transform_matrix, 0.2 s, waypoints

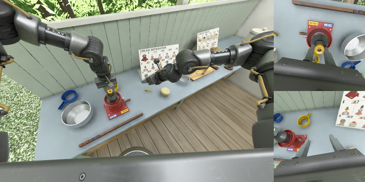R 573 -92 1010, 55 44 -71, 62 -79 0, 66. L 503 154 980, 0 0 -100, -33 94 0, 31. Base. Camera 126 -4 1447, 62 -3 -78, -4 -100 0
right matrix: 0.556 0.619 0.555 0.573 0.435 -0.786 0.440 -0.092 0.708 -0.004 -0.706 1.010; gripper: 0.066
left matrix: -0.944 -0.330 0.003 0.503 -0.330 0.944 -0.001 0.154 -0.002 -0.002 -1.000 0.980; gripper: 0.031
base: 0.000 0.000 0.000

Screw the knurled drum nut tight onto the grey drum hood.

right matrix: 0.552 0.626 0.551 0.573 0.438 -0.780 0.446 -0.092 0.709 -0.005 -0.705 1.010
left matrix: -0.947 -0.320 0.003 0.503 -0.320 0.947 -0.001 0.154 -0.002 -0.002 -1.000 0.981; gripper: 0.042
base: 0.000 0.000 0.001
